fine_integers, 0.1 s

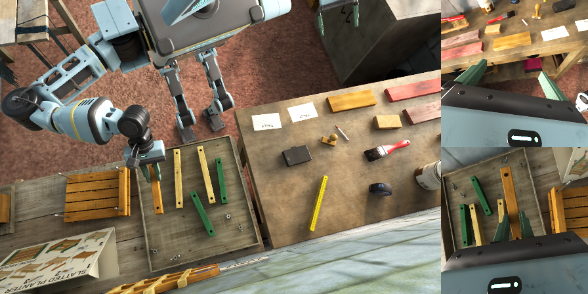R 488 -339 152, 55 -13 -82, -24 -97 0, 21. L 255 520 183, 81 -11 -58, -39 -84 -39, 110. Base. Camera 730 -250 964, -28 17 -94, 44 90 3
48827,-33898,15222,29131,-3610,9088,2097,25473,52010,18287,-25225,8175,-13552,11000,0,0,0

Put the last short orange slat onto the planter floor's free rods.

46764,-38707,16121,29063,-3831,9072,11,25462,52010,18295,-25227,8172,-13538,11000,-17,-13,-1
